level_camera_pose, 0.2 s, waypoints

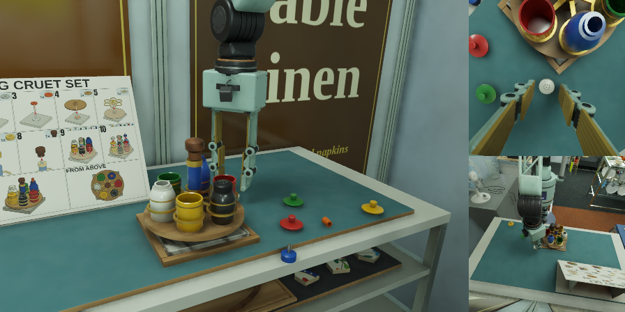R 5 312 786, 0 100 0, -93 0 38, 50. Camera 381, 1 32 95, 100 -3 0
R501578446500600500407500538050

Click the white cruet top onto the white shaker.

R501585447500600500407500538051
